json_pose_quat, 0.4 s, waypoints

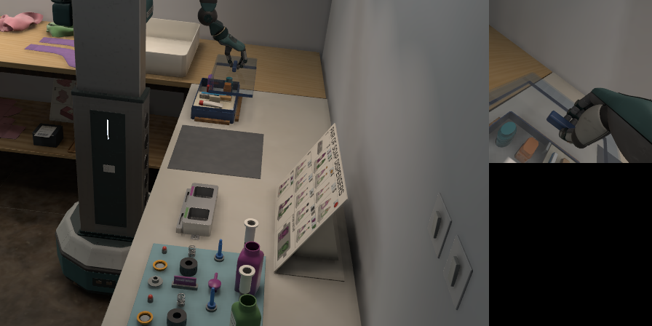R 163 -435 187, 14 -2 -99, 0 -100 2, 11, tips 15 35 124, 21 61 125, 5 61 125. Base. Camera -2031 -566 1026, 86 2 -51, 8 -99 10
{"arm": {"position": [0.163, -0.435, 0.187], "rotation": [0.012, 0.997, 0.002, 0.071], "gripper": 0.011, "thumb": [0.015, 0.035, 0.124], "index": [0.021, 0.061, 0.125], "middle": [0.005, 0.061, 0.125]}, "base": [0.000, 0.000, 0.000]}

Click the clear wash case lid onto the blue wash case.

{"arm": {"position": [0.150, -0.375, 0.151], "rotation": [0.011, 0.997, -0.002, 0.071], "gripper": 0.000, "thumb": [0.017, 0.051, 0.118], "index": [0.021, 0.050, 0.122], "middle": [0.005, 0.054, 0.122]}}
